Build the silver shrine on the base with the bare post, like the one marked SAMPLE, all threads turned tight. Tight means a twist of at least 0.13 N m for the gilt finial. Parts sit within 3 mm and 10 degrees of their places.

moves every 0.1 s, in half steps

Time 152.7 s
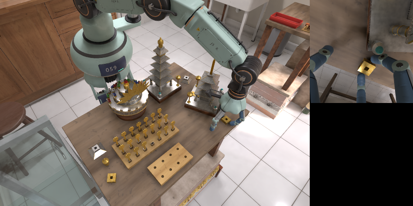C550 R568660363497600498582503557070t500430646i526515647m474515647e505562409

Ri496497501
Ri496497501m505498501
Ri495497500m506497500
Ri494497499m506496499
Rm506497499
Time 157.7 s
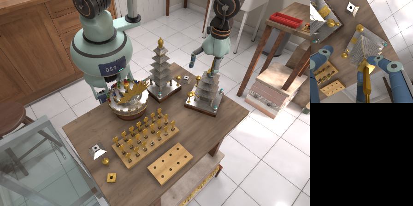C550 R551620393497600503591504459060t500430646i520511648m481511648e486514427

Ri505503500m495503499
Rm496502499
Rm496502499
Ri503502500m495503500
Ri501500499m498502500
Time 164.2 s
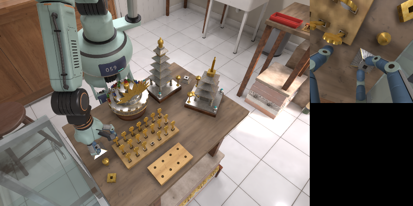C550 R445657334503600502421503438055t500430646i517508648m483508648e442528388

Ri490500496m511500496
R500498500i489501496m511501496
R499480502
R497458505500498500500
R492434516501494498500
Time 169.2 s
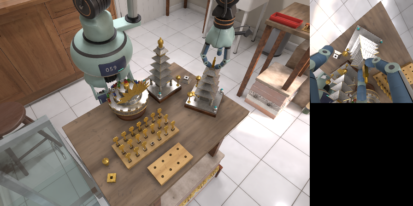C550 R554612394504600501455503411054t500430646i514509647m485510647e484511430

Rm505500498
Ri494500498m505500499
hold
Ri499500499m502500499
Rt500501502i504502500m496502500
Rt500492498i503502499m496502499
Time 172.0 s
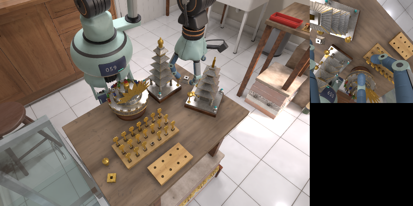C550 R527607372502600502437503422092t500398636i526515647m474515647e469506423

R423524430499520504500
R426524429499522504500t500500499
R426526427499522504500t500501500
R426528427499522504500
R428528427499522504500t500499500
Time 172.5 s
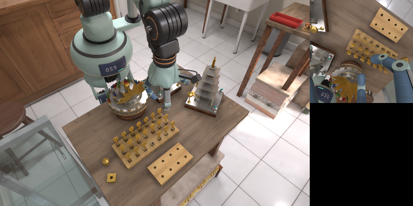C550 R504615350499600502422500438093t500397635i526515647m474515647e464510413

R429528425499524504500t500500501
R430530428499524504500t500499500
R432534428497524503500t500501500
R433538426497524503500t500501500
R435544427497524503500t500500499
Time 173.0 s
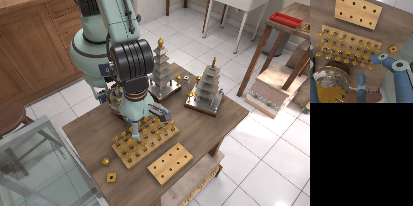C550 R487623332497600502411498455093t500396635i526515647m474515647e459520399

R436550429497526503500t500498499
R441556433495528503500t500500501
R447566436495530503500t500499500
R455574443495528503500t500501501
R462582449495528503500
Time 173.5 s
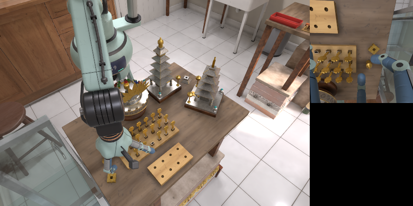C550 R469641312494600501402495483094t500396635i526515647m474515647e455537385

R475576462496522501500
R485564477496514501500
R492540490496508499500
R499516498
hold
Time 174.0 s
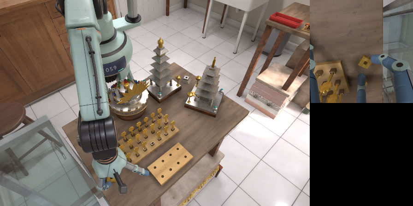C550 R465654306494600500400494496093t500396635i526515647m474515647e453549379

hold
Rt500504503
Rt500499499
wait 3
Rt500499499
hold
hold
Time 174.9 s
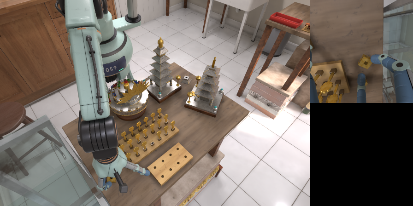C550 R465654306494600499400494495094t500395633i526515647m474515647e453549380

hold
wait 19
R498514501501500502500
R497526503
R497530503
R498522501
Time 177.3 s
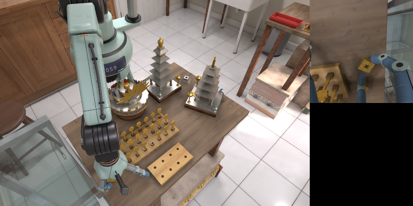C550 R465659306493600500400493495094t500395633i526515647m474515647e453551379

R500514500
hold
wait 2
Ri496498501m504497501
hold
Ri495497501m505497501
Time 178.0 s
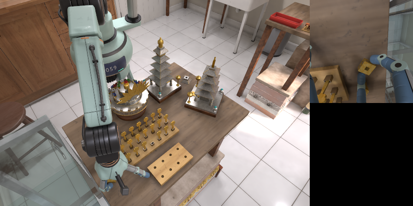C550 R465661306493600500400493495091t500395633i524514647m476514647e453552378

Ri494497499m506497499
Ri494497499m506497499
Ri494497499m506497499
Ri493497498m507497498
Ri492497498m508497498
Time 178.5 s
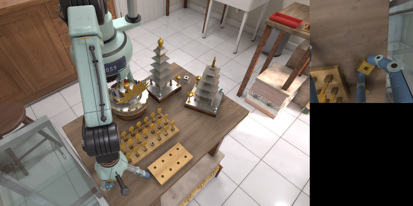C550 R465661306493600500400493495084t500395633i520510648m480510648e453552378

Ri490497497m510498497
Ri489498496m511499496
Ri488500496m512500496
Ri487501496m513501496
R500496500
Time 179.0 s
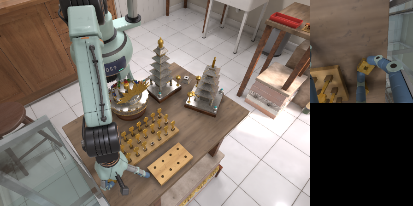C550 R465661306493600500400493495083t500395633i520510648m481510648e453552378

R500480500
R501458502500498500500
R509434513500492500500
R517416523500484500500
R524410533502480501500
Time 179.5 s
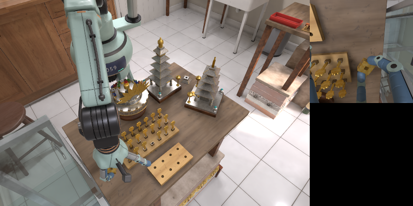C550 R467647309493600499401493489084t500395633i520511648m481511648e454541383

R532412544502476501500
R542420551502474501500
R551424559502474501500
R557436565502474501500
R563444568502474501500
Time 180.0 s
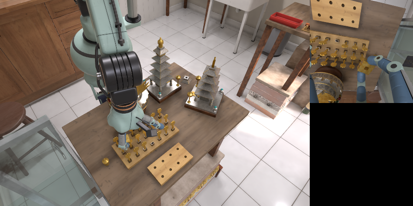C550 R480624326493600498407493463084t500395633i520511648m481511648e458522397

R566454569502476501500
R570458570502476499500
R572462573502476499500
R572464573502478499500
R572466573502478501500
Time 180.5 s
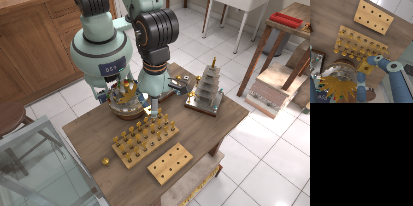C550 R500613346494600497418494444084t500395633i520511648m481511648e463511411

R574470573502478501500
R574472571502478499500
R574472571501478498500
R576472572501478498500
R576474572502478499500
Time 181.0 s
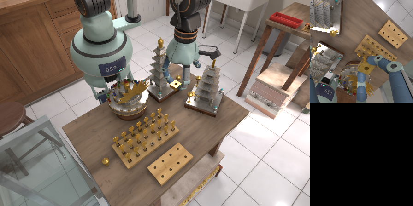C550 R520605366495600496432494427084t500395633i520511648m481511648e468505423

R577476570502480501500
R579476569500480500500
R579476569501480498500
R579478569501480498500
R580480567500480500500
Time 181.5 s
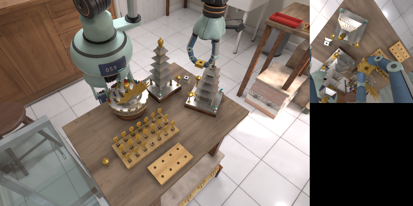C550 R539599383496600495445494417084t500395633i520511648m481511648e474505430

R580484565500480500500
R565492552501484498500
R546502537501490498500
R525502517
R507502506500498500500
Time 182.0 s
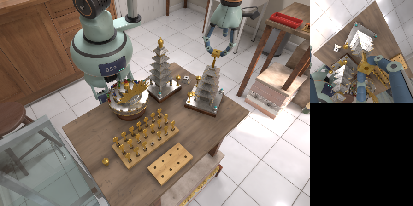C550 R555598395497600494456493411084t500395633i520511648m481511648e482508434

R500500500
hold
R500502500
R498510499502500499500
R499516498
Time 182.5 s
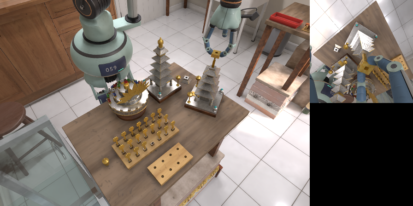C550 R554599395497600495456494410084t500395633i520511648m481511648e482508433

R499520498
R500522500
R499524502
R500524500
R500528500
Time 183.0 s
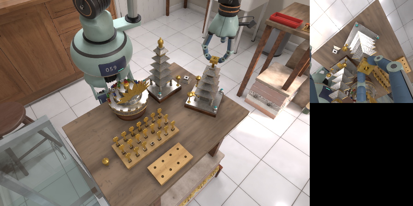C550 R554605395497600495456494410084t500395633i520511648m481511648e483510432

R500532500
R500530500
R500522500
hold
R500502500
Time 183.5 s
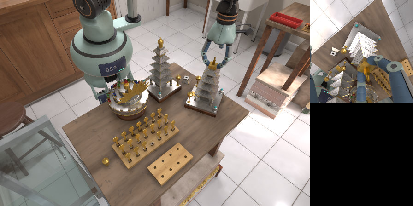C550 R554611395497600495456494410084t500395633i520511648m481511648e485511431

hold
hold
Rt500514509i505503500m495503500
hold
Rt500512507
Rt500509504i503502500m497502500
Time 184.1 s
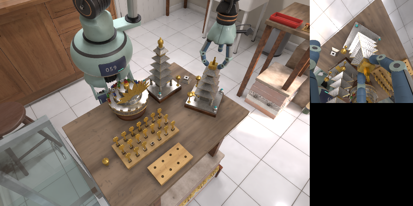C550 R554611395497600495456494410081t500409642i524514648m476514648e485511431

Rt500507502i501500499m499501499
Rt500508502i500500499m500500499
Rt500508502
Rt500509502
Rt500509502
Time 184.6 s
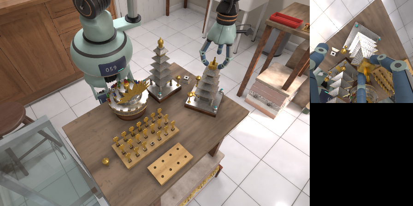C550 R554611395497600495456494410073t500423646i524514647m476514647e485511431

Rt500509501
hold
hold
R501484504
R503468511
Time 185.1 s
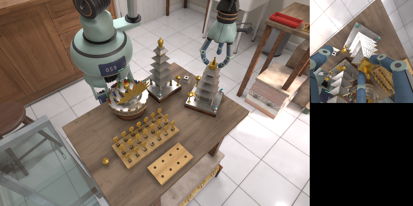C550 R554610395497600495456494410068t500430647i524514647m476514647e485511432

R507474527502500501500
R507492545
R496520555502500499500
R484544560503500497500
R473560561505500497500
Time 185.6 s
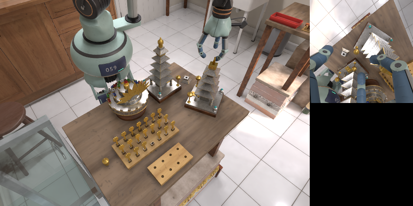C550 R553613409498600497456497410068t500430647i524514647m476514647e483508436

R468568560505498497500
R465572555
R463574552505500497500
R462578548
R462580542505500497500
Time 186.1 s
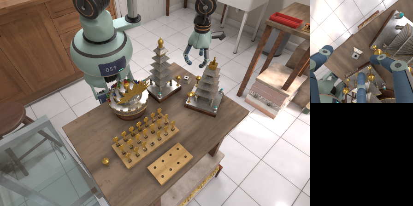C550 R543634424500600501457501410068t500430647i524514647m476514647e485508438

R465580538505500497500
R468578533505500497500
R478566521504500499500
R489550510
R497526503
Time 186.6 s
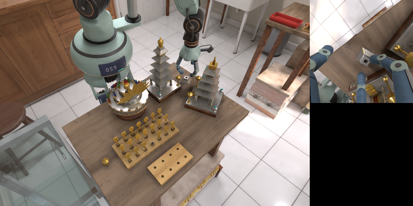C550 R537652430502600504456504410068t500430647i524514647m476514647e492515436

R500508500
hold
hold
R500512500
R500524500
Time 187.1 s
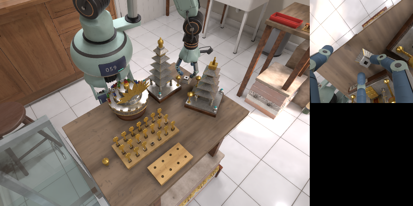C550 R537654430502600504456504410068t500430647i524514647m476514647e493516436

R500528500
R501522498
R498512499
hold
R500500500
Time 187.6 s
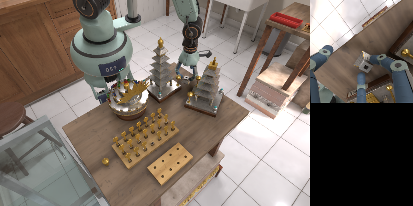C550 R537658430502600504456504410068t500430647i524514647m476514647e496519435

hold
Ri496498501m504498501
hold
hold
Ri495497500m505497500
Ri495497499m505497499
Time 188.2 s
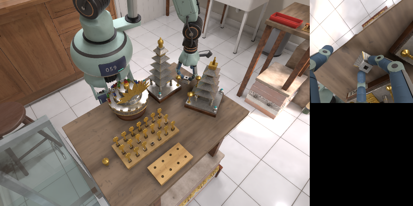C550 R537658430502600504456504410061t500430647i520512648m480512648e496519435

Ri494497499m506497499
Ri494497499m506497499
Ri494497498m506497498
Ri492497498m507497498
Ri491498497m509497497
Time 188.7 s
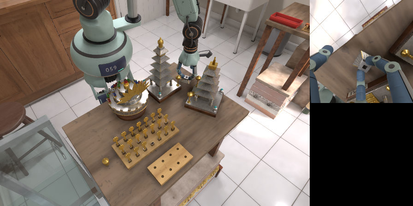C550 R537658430502600504456504410056t500430647i517508648m483508648e496519435

Ri490499496m510498496
Ri489500496m511500496
Ri489501496m511501496
R500496500
R500478500
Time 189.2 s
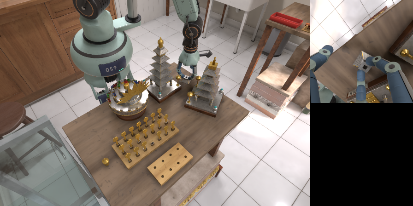C550 R537657430502600504456504410056t500430647i517509648m483509648e495519435

R501456498
R503430488498502499500
R506412479
R508402469
R508400463499500502500
